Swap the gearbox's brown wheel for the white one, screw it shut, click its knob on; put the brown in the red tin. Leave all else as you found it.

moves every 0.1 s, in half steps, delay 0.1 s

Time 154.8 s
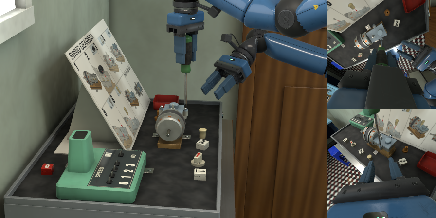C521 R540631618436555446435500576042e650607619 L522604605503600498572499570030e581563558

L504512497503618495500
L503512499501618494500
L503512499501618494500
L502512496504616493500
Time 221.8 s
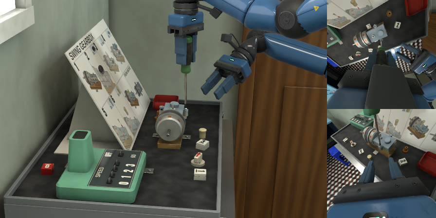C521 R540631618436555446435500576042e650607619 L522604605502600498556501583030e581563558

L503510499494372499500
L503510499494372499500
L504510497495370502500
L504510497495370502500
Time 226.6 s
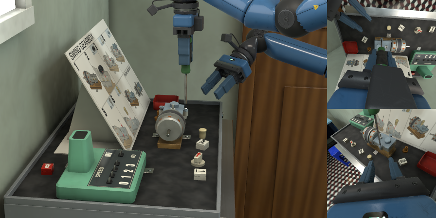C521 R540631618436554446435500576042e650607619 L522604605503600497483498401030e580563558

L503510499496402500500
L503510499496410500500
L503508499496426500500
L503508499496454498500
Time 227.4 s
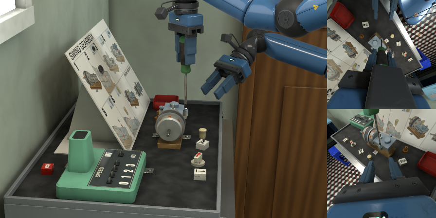C521 R540631619436555446435500576042e650607619 L522604605503600497556496417030e580563558

L504510497496424500500
L504510497496400500500
L504512497495390502500
L503512499495386502500
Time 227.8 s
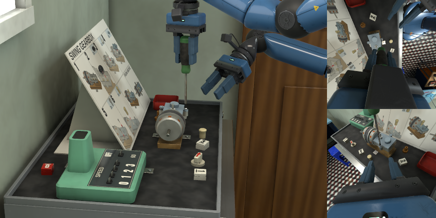C521 R540631618436555446435500576042e650607619 L522604605503600498588496453030e581563558

L503512499494384499500
L503512499496384500500
L503512499496384500500
L503510499496384500500
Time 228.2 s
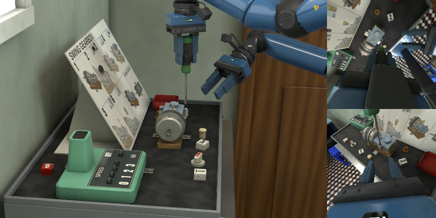C521 R540631618436555446435500576042e650607619 L522604605503600498590499544030e581563558

L503510499495384502500
L503510499495386502500
L503510499496386500500
L503510499496386500500
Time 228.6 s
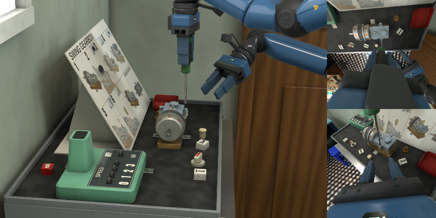C521 R540631618436555446435500576042e650607619 L522604605503600497525502597030e581563558

L504510497496388500500
L504510497495388502500
L504510497495388502500
L503510499495390502500
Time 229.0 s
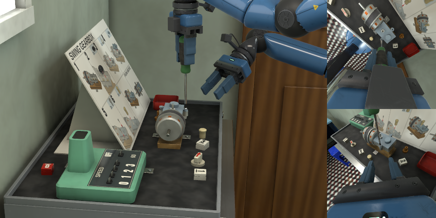C521 R540631618436555446435500576042e650607619 L522604605503600497443504582030e581563558

L503508499496402500500
L501506498497420501500
L501506498498454499500
hold
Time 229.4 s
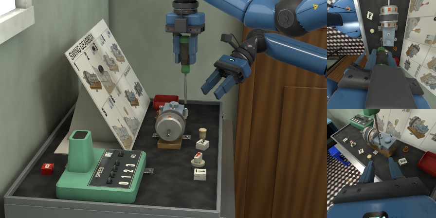C521 R540631618436555446435500576042e650607619 L521604605503600497405504530030e580562558

L503506499500496500500
hold
hold
L499496502499502497500
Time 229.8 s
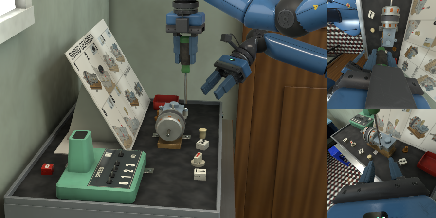C521 R540631619436555446435500576042e650607619 L522604605503600497404504527030e580563558

L499490502499508497500
L499488502501522498500
L500492500503538499500
L502496501504566497500
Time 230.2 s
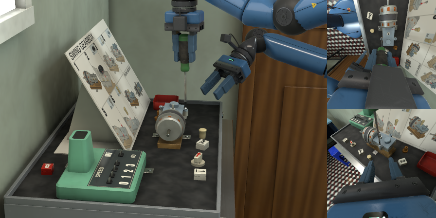C521 R539631619436555446435500576042e650607619 L521603605504600497408505539030e580561558

L502498501504594497500
L502498501504608497500
L500500500505612496500
L500500500505614496500
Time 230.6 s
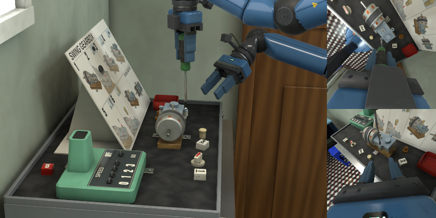C521 R540631619436555446435500576042e650607619 L521603606504600497458505590030e580561558

L500498500505614496500
L503498499505614496500
L503498499505616496500
L503500499504616497500
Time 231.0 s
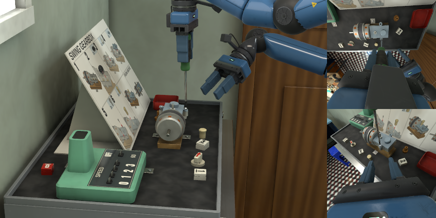C521 R540631619436555446435500576042e650607619 L521603606504600497543501590030e580561558

L501498498504614497500
L501498498505616496500
L500498500505616496500
L500500500505614496500
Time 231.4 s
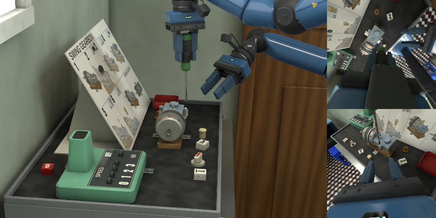C521 R540631619436555446435500576042e650607619 L521603605504600497597497523030e580561558

L500500500505614496500
L501498498506616496500
L501498498506616496500
L501500498505614496500
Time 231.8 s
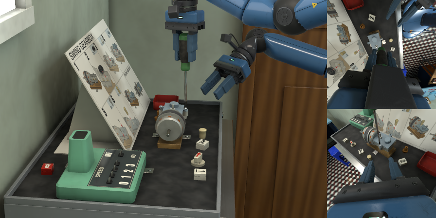C521 R540631619436555446435500576042e650607619 L521603605504600497579495439030e580561558

L500498500504616497500
L500498500505616498500
L500500500505612496500
L500500500505600496500
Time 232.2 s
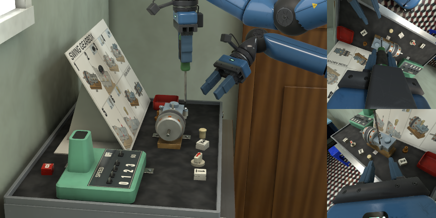C521 R540631619436555446435500576042e650607619 L521603605504600497502497400030e580562558

L500502500504582497500
L501508498503548499500
L504512497500512500500
L504510497499480502500
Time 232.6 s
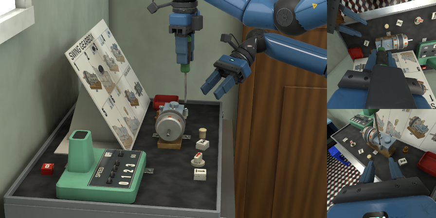C521 R540631619436555446435500576042e650607619 L521604605504600497454499411030e580562558

L504508497497456501500
L504510497497428501500
L504510497495404502500
L504512497495390502500
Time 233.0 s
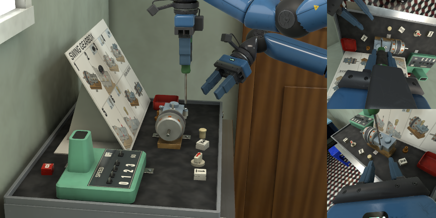C521 R540631618436554446435500576042e650607619 L522604605503600497485498401030e580563558

L504512497495384502500
L503512499496384500500
L503512499496384500500
L503512499496382500500
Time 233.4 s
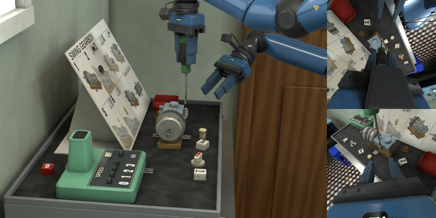C521 R540631618436554446435500576042e650607619 L522604605503600498573496432030e581563558

L503512499493382501500
L503512499493384501500
L504512497495384502500
L504512497495382502500
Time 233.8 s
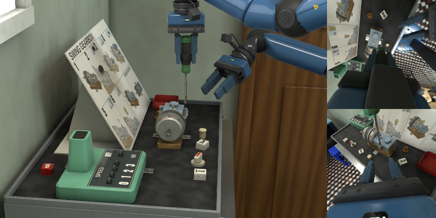C521 R540631619436554446435500576042e650607619 L522604605503600497599498513030e581563558

L504512497496382500500
L503512499496382500500
L503512499496382500500
L503512499496384500500
